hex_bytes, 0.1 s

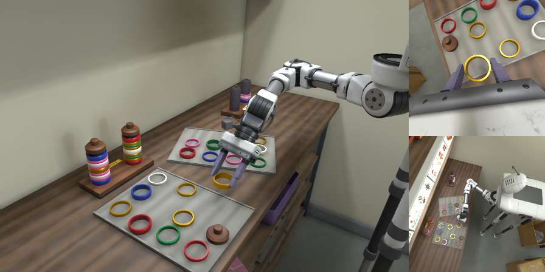R 68 501 692, -45 77 -45, -71 0 71, 59. Base. Camera 588, 1 47 88, 100 -3 0

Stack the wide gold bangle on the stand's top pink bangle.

7658B973C7C87FE83F81D800800800
